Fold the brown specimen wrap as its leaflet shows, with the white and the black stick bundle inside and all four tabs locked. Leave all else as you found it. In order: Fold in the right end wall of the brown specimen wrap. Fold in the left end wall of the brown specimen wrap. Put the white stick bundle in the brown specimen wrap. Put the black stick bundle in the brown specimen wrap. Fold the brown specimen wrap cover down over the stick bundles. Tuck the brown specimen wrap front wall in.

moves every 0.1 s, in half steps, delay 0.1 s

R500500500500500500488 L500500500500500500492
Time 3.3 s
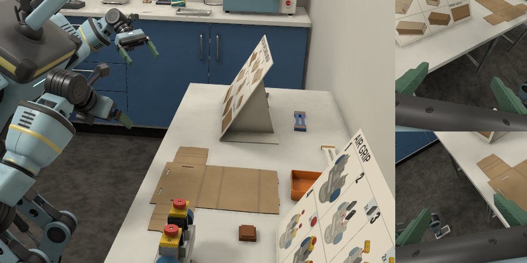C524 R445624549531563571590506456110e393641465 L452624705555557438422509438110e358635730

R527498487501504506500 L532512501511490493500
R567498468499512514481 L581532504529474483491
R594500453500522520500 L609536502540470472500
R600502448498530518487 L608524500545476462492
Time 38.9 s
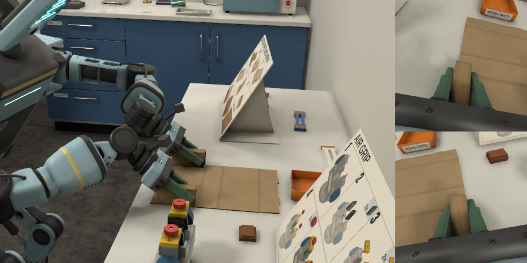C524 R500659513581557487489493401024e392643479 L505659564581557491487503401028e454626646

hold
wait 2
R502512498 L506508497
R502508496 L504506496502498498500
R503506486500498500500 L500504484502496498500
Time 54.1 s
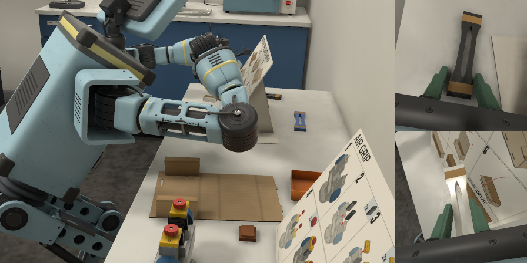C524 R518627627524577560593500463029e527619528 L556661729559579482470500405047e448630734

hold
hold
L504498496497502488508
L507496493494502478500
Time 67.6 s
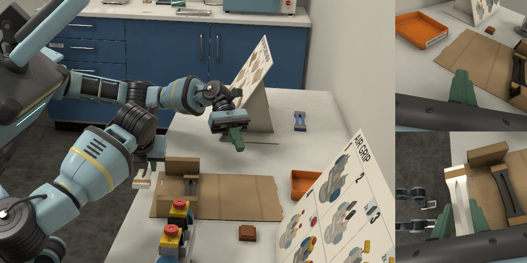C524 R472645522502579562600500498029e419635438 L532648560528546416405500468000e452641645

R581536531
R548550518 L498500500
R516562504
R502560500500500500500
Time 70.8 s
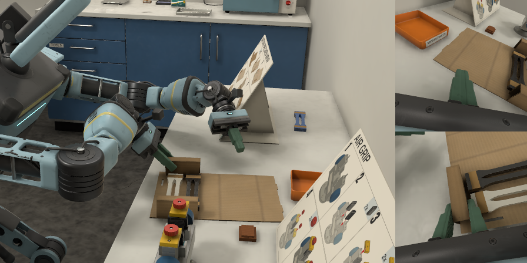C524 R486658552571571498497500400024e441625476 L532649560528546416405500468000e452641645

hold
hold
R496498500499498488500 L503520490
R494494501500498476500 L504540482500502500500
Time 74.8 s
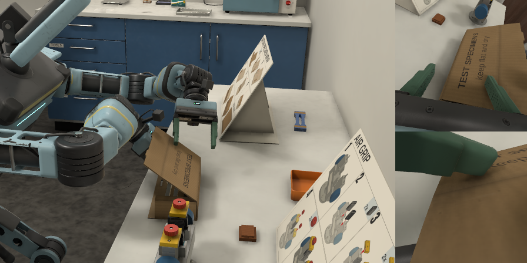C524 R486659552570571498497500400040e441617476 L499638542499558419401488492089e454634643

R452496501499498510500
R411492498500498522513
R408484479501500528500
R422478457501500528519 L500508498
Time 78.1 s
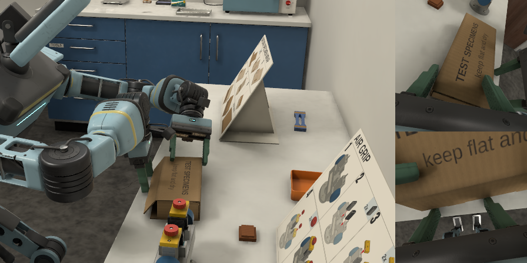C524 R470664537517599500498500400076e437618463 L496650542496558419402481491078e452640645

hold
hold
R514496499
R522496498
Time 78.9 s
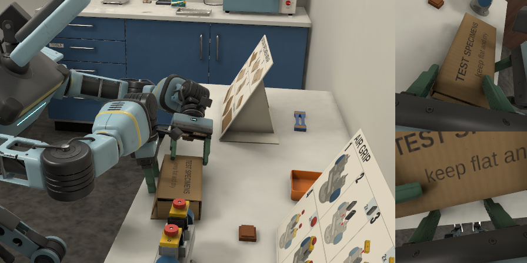C524 R474664537516599499498500400076e438618464 L496649542496558418403479491078e452640645

R512494499 L496514498
R512494499
R514494499
R516494499
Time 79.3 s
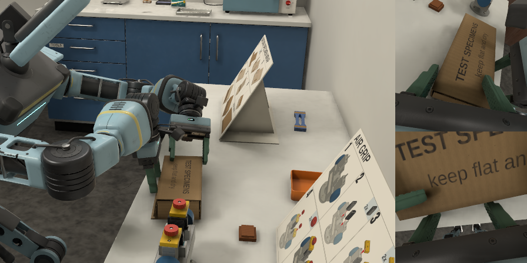C524 R475664537516599499498499400076e438618465 L495650542499557418401486491078e451640646

R516494499
R516496499
R516496499 L498514500
R514496499 L498514500
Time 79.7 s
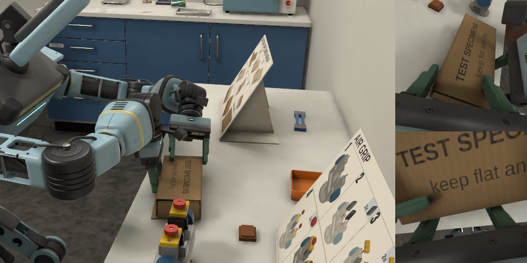C524 R476664537516599499498500400076e438618465 L495650542499557418401485491078e451641646

R502496500
R492496499501504494500 L496512500
R480496500501504486500 L496516498
R472494501500502476500 L498518498
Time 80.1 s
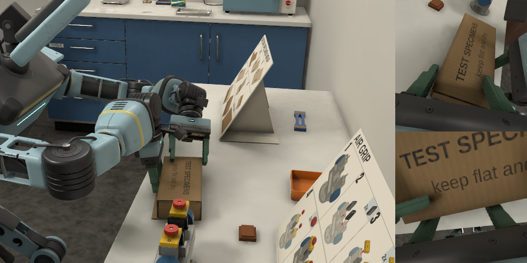C524 R476664537517598500497500400076e438618465 L495650542499557418401485491077e451641647

R468492501499500468500
R468488501498500462500
R466484501496500456500 L498512500
R466482501498502454500e500482500 L498506500
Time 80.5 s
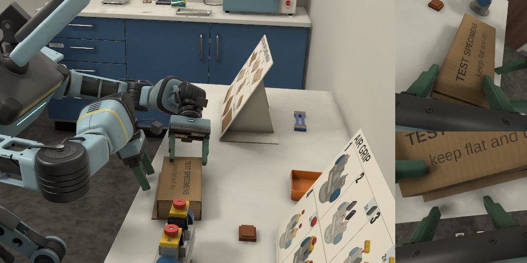C524 R469662537540592499497500400076e436617460 L495650542499557418401485491077e451641647

R478488500499500472500
R494494499499500492500
hold
hold
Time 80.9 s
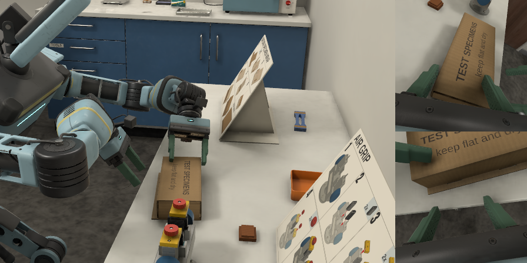C524 R464659537559581498497500400076e436614460 L495650542499557418401485491077e451641647

R497486484500494500507 L504496500502500498514
R493472469500490498514 L506482501502500498516
R492466461500488498500 L505456512
R492466463500488498507 L500438526500500500506
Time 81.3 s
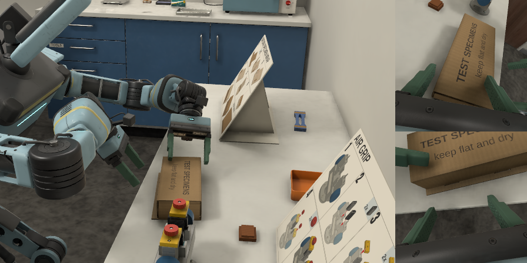C524 R464657535559581500499500400090e434612456 L495649542499558419401486491086e452640646

R493466465502488498500 L494436545
R492466463500488498508 L489442557500500500506
R492466463500488498500e461480449 L488444563
R493468465500490498500 L486450560
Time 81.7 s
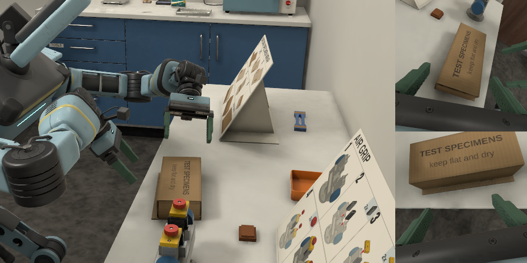C524 R462648525561579506510500400105e427610444 L494635551499558419401486491105e451634652

R494480478500494498500 L491470537
hold
L502500500
hold
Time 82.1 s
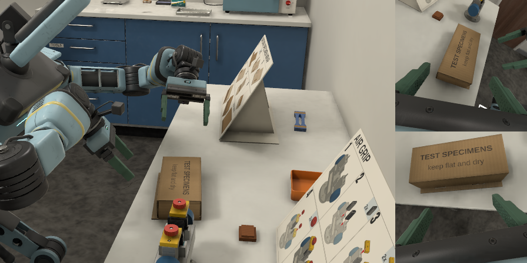C524 R461644520561579509515500401105e421607438 L492628560499558419401486491105e449631658

R500500500
hold
hold
hold
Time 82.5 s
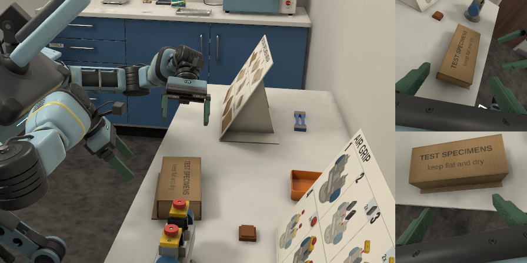C524 R461644520561579509515500401105e422607438 L493628560499558419401486491105e449631658

hold
hold
hold
hold
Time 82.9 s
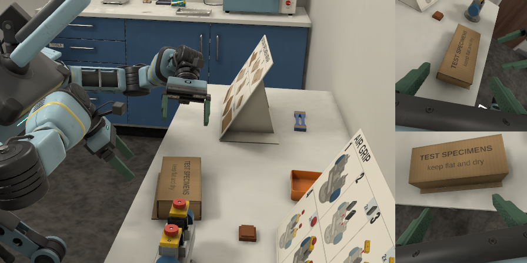C524 R461644520561579509515500401105e422607438 L493628560499558419401486491105e449631658

done
